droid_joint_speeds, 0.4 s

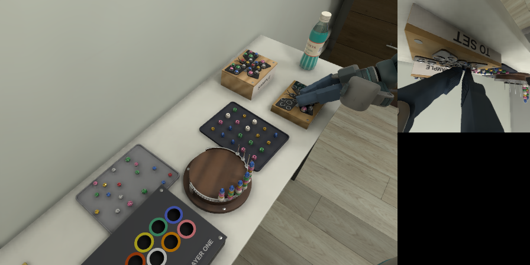R joints 77 58 104 78 62 -149, 358 -450 48, 83 23 -50, -18 97 15, 5. Torso joints 103. Base. Camera 410 145 565, 25 -58 -78, -92 -39 0

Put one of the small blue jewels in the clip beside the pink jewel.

[0.00, 0.00, 0.00, 0.00, 0.00, 0.00, 0.90, 0.000, 0.000, 0.000, 0.000]
